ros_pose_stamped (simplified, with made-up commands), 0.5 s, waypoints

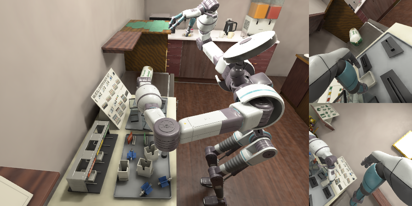R 463 -305 567, 48 -1 -88, 78 46 42, 119, tips 21 -14 152, 30 130 154, 6 130 155. L 719 -140 95, 26 2 -97, -8 100 -1, 42, tips 21 -15 153, 22 -101 155, 9 -54 93. Base. Camera 535 927 867, 6 -80 -59, -100 -8 1
right_pose: {position: {x: 0.4627, y: -0.3053, z: 0.5670}, orientation: {x: 0.503, y: 0.828, z: 0.122, w: 0.215}}
right_gripper: {position: 0.1190}
right_thumb: {thumb_x: 0.0213, thumb_y: -0.0136, thumb_z: 0.1519}
right_index: {index_x: 0.0299, index_y: 0.1296, index_z: 0.1536}
right_middle: {middle_x: 0.0058, middle_y: 0.1303, middle_z: 0.1545}
left_pose: {position: {x: 0.7192, y: -0.1398, z: 0.0948}, orientation: {x: -0.041, y: 0.991, z: 0.002, w: 0.129}}
left_gripper: {position: 0.0419}
left_thumb: {thumb_x: 0.0213, thumb_y: -0.0153, thumb_z: 0.1535}
left_index: {index_x: 0.0217, index_y: -0.1010, index_z: 0.1549}
left_middle: {middle_x: 0.0087, middle_y: -0.0543, middle_z: 0.0927}
base: {forward: 0.0000, left: 0.0000, turn_left: 0.000}

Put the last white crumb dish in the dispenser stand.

right_pose: {position: {x: 0.4624, y: -0.3059, z: 0.5665}, orientation: {x: 0.503, y: 0.828, z: 0.123, w: 0.215}}
right_index: {index_x: 0.0300, index_y: 0.1295, index_z: 0.1536}
right_middle: {middle_x: 0.0057, middle_y: 0.1302, middle_z: 0.1545}
left_pose: {position: {x: 0.7214, y: -0.1393, z: 0.0358}, orientation: {x: -0.045, y: 0.990, z: 0.006, w: 0.131}}
left_gripper: {position: 0.0418}
left_thumb: {thumb_x: 0.0213, thumb_y: -0.0157, thumb_z: 0.1534}
left_index: {index_x: 0.0218, index_y: -0.1012, index_z: 0.1549}
left_middle: {middle_x: 0.0087, middle_y: -0.0543, middle_z: 0.0928}
base: {forward: -0.0002, left: -0.0002, turn_left: 0.000}
